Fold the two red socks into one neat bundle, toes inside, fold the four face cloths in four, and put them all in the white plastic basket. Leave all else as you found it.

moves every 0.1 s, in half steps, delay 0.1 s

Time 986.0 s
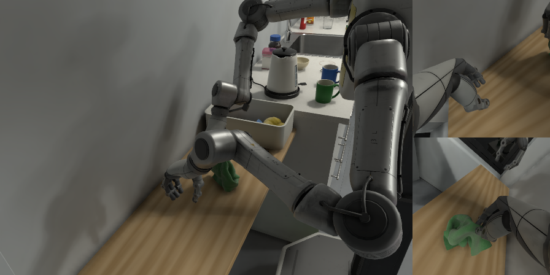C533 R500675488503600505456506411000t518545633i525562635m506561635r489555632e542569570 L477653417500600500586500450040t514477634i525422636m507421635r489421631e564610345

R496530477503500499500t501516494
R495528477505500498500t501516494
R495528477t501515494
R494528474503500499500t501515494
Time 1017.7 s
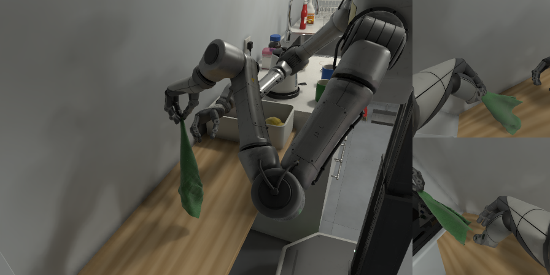C533 R490652492496541409400500504030t515528634i525573636m507574635r489574632e588622588 L476609451487599506591514462000t519450631i520441635m505441634r489445631e532617374

Lt502477488
Lt502477488
Lt502477488
Lt502477488
Lt502477488
Lt502477488
Lt502477488
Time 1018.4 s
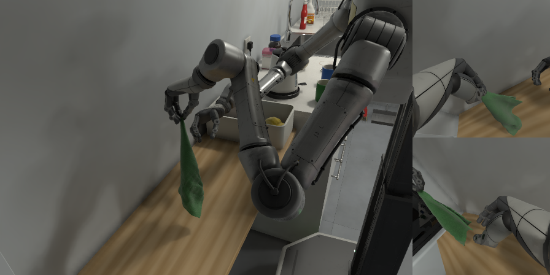C533 R490652492496541409400500504030t515528634i525573636m507574635r489574632e588622588 L476609451487599506591514462000t519450631i520441635m505441634r489445631e532617374

Lt502477488
Lt502477488
Lt502477488
Lt502477488
Lt502477488
Lt502477488
Lt502477488
Lt502477488
Lt502477488
Lt502477488
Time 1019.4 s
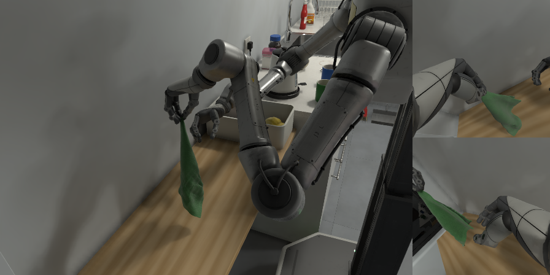C533 R490652492496541409400500504030t515528634i525573636m507574635r489574632e588622588 L476609451487599506591514462000t519450631i520441635m505441634r489445631e532617374

Lt502477488
Lt502477488
Lt502477488
Lt502477488
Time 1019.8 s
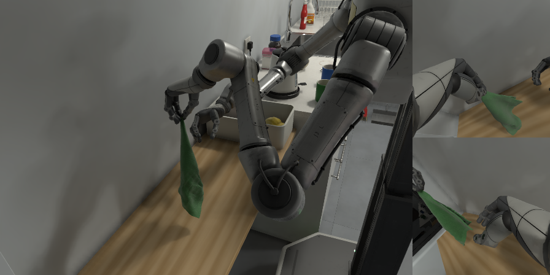C533 R490652492496541409400500504030t515528634i525573636m507574635r489574632e588622588 L476609451487599506591514462000t519450631i520441635m505441634r489445631e532617374

Lt502477488
Lt502477488
Lt502477488
Lt502477488
Lt502477488
Lt502477488
Lt502477488
Lt502477488
Lt502477488
Lt502477488
Lt502477488
Lt502477488
Lt502477488
Lt502477488
Lt502477488
Lt502477488
Lt502477488
Lt502477488
Lt502477488
Lt502477488
Lt502477488
Lt502477488
Lt502477488
Lt502477488
R503498499t500501500r500498500 Lt502477488
R502502496499504502500t501506499i500497500m500499500 Lt502477488
R499508493499506502500t500502500i500499500r500499500 Lt502477488
R498512487497508501500t500502500i500499500 Lt502477488
R497514485497510501500t500498500m500499500 Lt502477488
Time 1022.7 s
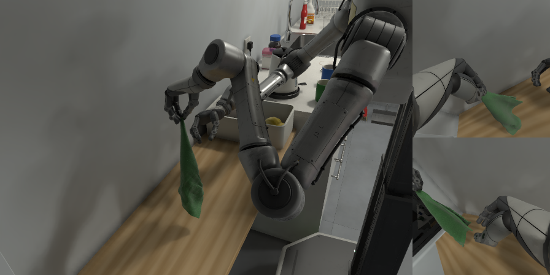C533 R489654490493540409400500508026t515531634i525572636m507573635r489573632e591627583 L476609451487599506591514462000t519450631i520441635m505441634r489445631e532617374

R496516482497512501500 Lt502477488
R495518479498512499500 Lt502477488
R495518477497514501500 Lt502477488
R494518478497514501500 Lt502477488
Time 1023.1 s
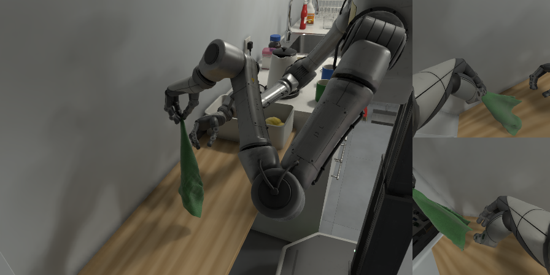C533 R487658486485539409401500516026t515529634i525572636m507572635r489573632e596636572 L476609451487599506591514462000t519450631i520441635m505441634r489445631e532617374

R495516479497512501500 Lt502477488
R495514477500512500500 Lt502477488
R495514477500512500500 Lt502477488
R495514477499514502500 Lt502477488
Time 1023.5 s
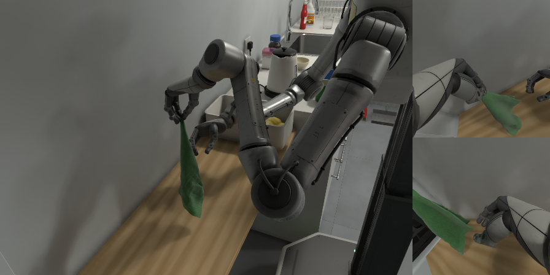C533 R485661481477538410403500525026t515529634i525572636m507572635r489573632e600643559 L476609451487599506591514462000t519450631i520441635m505441634r489445631e531617374

R495514477499514502500e517524432 Lt502477488
R497514473500514500500 Lt502477488
R494512474500514500500 Lt502477488
R494510474500512500500 Lt502477488
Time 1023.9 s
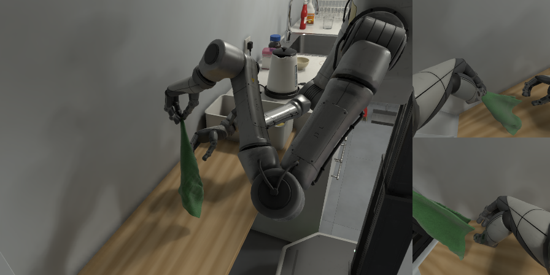C533 R483665476469537413406500534026t515529634i525572636m507572635r489573632e604647544 L476609451487599506591514462000t519450631i520441635m505441634r489445631e531617374

R493506471500508500500 Lt502477488
R492504473500506500500 Lt502477488
R492502473e490498465 Lt502477488
R493500476e484494480 Lt502477488
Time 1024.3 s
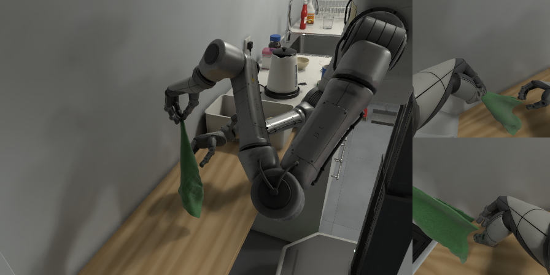C533 R480666470465538414408500538026t515529634i525572636m507572635r489573632e604648534 L476609451487599506591514462000t519450631i520441635m505441634r489445631e531617374

R493498476e481494485 Lt502477488
R494498478e483494486 Lt502477488
R495498484e485494490 Lt502477488
R499496490e489496494 Lt502477488
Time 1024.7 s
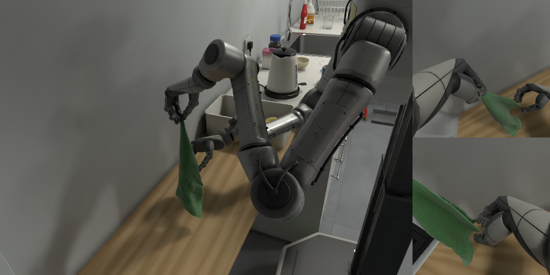C533 R478666465465538414408500538026t515529634i525572636m507572635r489573632e601647531 L476609451487599506591514462000t519450631i520441635m505441634r489445631e531617374

Re493498496 Lt502477488
R503498499 Lt502477488
Lt502477488
Lt502477488
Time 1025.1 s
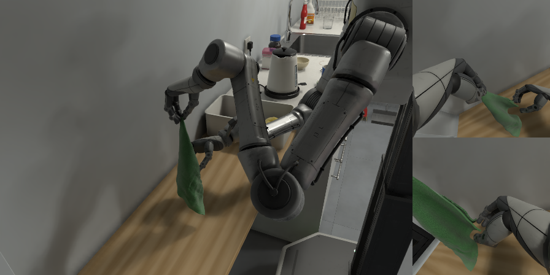C533 R478666464465538414408500538026t515529634i525572636m507572635r489573632e601647530 L476609451487599506591514462000t519450631i520441635m505441634r489445631e531617374

Lt502477488
Lt502477488
Lt502477488
Lt502477488
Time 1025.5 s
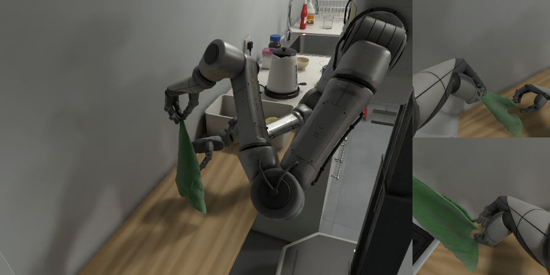C533 R478666464465538414408500538026t515529634i525572636m507572635r489573632e601647530 L476609451487599506591514462000t519450631i520441635m505441634r489445631e531617374

Lt502477488
Lt502477488
Lt502477488
Lt502477488
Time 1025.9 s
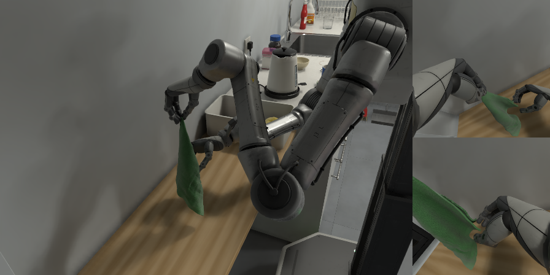C533 R478666464465538414408500538026t515529634i525572636m507572635r489573632e601647530 L476609451487599506591514462000t519450631i520441635m505441634r489445631e531617374

Lt502477488
Lt502477488
Lt502477488
Lt502477488
Lt502477488
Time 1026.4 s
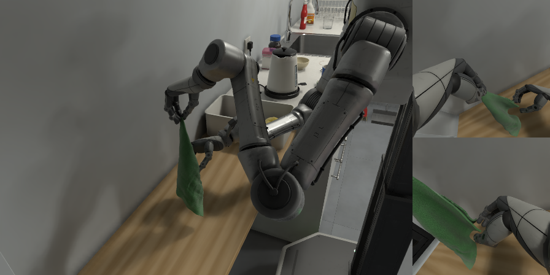C533 R478666464465538414408500538026t515529634i525572636m507572635r489573632e601647530 L476609451487599506591514462000t519450631i520441635m505441634r489445631e531617374

Lt502477488
Lt502477488
Lt502477488
Lt502477488
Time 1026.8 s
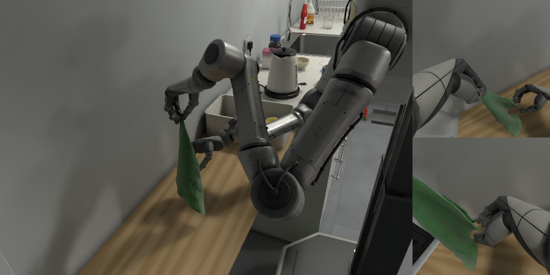C533 R478666464465538414408500538026t515529634i525572636m507572635r489573632e601647530 L476609451487599506591514462000t519450631i520441635m505441634r489445631e531617374

Lt502477488
Lt502477488
Lt502477488
R505498507 Lt502477488
R506500515e497500519 Lt502477488
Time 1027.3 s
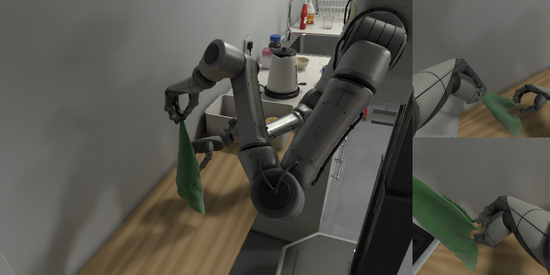C533 R478666465465538414408500538026t515529634i525572636m507572635r489573632e601647531 L476609451487599506591514462000t519450631i520441635m505441634r489445631e531617374

R508500518e497500526 Lt502477488
R508498518499500502500e498498524 Lt502477488
R510500519e502498522 Lt502477488
R509502516e502500517 Lt502477488
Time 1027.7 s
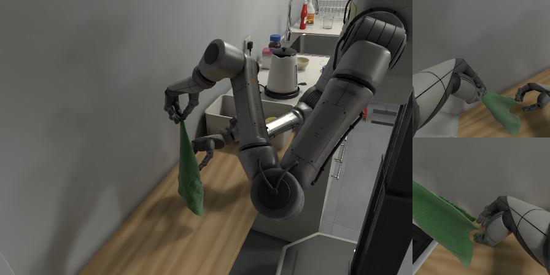C533 R479667468464537414408500538026t515529634i525572636m507572635r489573632e602647536 L476609451487599506591514462000t519450631i520441635m505441634r489445631e531617374

R508506514e502502513 Lt502477488
R508508511 Lt502477488
R505510507 Lt502477488
R502510501 Lt502477488
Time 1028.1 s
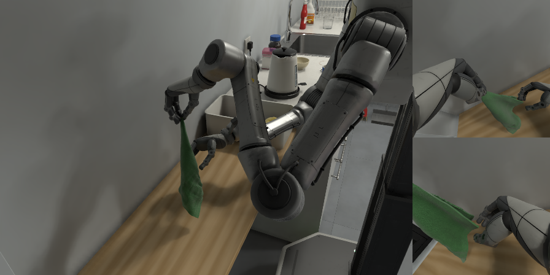C533 R480669471464537414408500538026t515529634i525572636m507572635r489573632e603648538 L476609451487599506591514462000t519450631i520441635m505441634r489445631e531617374

R499508493 Lt502477488
R496502486 Lt502477488
R495500484 Lt502477488
R498498483 Lt502477488
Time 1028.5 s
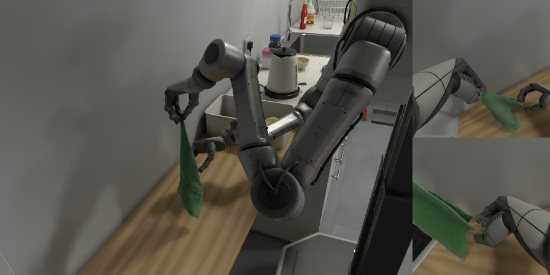C533 R479670468464537414408500538026t515529634i525572636m507572635r489573632e602647534 L476609451487599506591514462000t519450631i520441635m505441634r489445631e531617374

R498496483e488494489 Lt502477488
R497496485e486494492 Lt502477488
R497494489e487494495 Lt502477488
R499490493e489496499 Lt502477488
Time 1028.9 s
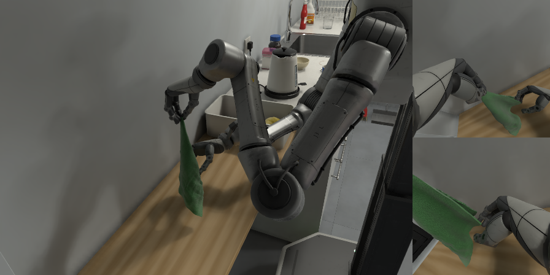C533 R478670465464537414408500538026t515529634i525572636m507572635r489573632e600647532 L476609451487599506591514462000t519450631i520441635m505441634r489445631e531617374

R502488496e491496504 Lt502477488
R503488499e491498509 Lt502477488
Re492498507 Lt502477488
Lt502477488
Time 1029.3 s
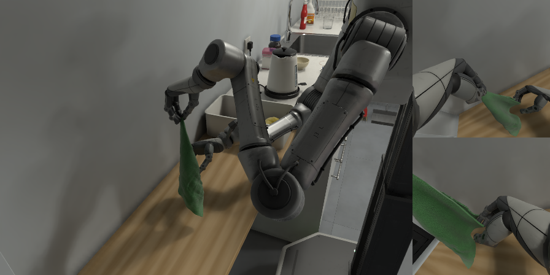C533 R478668464464537414408500538026t515529634i525572636m507572635r489573632e599646534 L476609451487599506591514462000t519450631i520441635m505441634r489445631e531617374

Lt502477488
Lt502477488
Lt502477488
Lt502477488
Ri500499500r500499500 Lt502477488
R500494500r500497500 Lt502477488
R496490500t500507499i500496499m500498500r500494500 Lt502477488
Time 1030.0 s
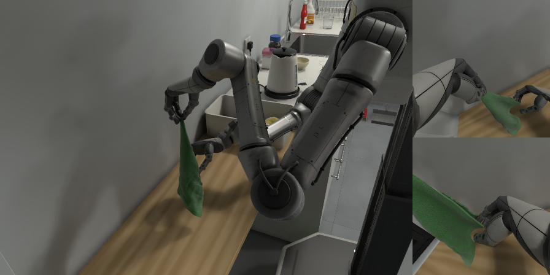C533 R478668464464537414408500538026t515529634i525572636m507572635r489572632e599646534 L476609451487599506591514462000t519450631i520441635m505441634r489445631e531617374

R492488498t500501500i500498500r500498500e478492511 Lt502477488
R494488499t501504500i500496500m500495500r500497500e479490514 Lt502477488
R497490501t500504499i500498499m500499499r500497500e485492510 Lt502477488
Rt500498500i501500500m499500500r500499500e492496502 Lt502477488
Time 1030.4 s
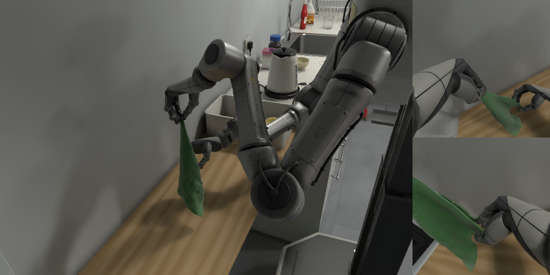C533 R476666464464537414408500538019t516533634i525568635m507568635r489568632e596645536 L476609451487599506591514462000t519450631i520441635m505441634r489445631e531617374

Rt500500501i500499500m500499500 Lt502477488
R502498501t500505499i500497500m500498500r500498500 Lt502477488
Rt501517495i499491497m500495498r500497500 Lt502477488
Rt502525491i498487496m500493498r500495500 Lt502477488
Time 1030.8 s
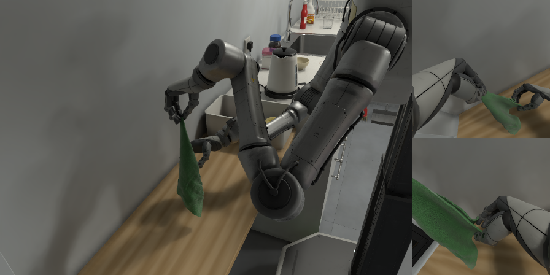C533 R476666464464537414408500538014t516536633i525566635m507567635r489566632e595645536 L476609451487599506591514462000t519450631i520441635m505441634r489445631e531617374

Rt501515495i499492498m500495499 Lt502477488
Rt499506498i499496499m500498500 Lt502477488
Rt499503499i500496499r500498500 Lt502477488
Rt499500500i500497499r500498500 Lt502477488
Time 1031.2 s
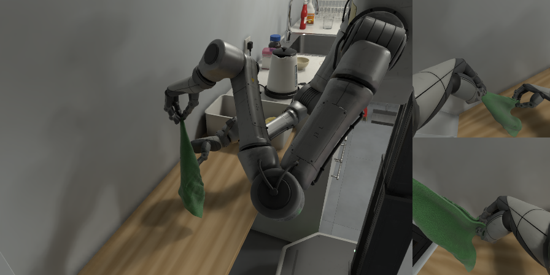C533 R476666464464537414408500538000t518546631i524562634m506562633r489562632e595645536 L476609451487599506591514462000t519450631i520441635m505441634r489445631e531617374

Rt499497501i500499500m500501501 Lt502477488
Rt499496502 Lt502477488
Rt499496502i500500501 Lt502477488
Rt499496502r500499500 Lt502477488
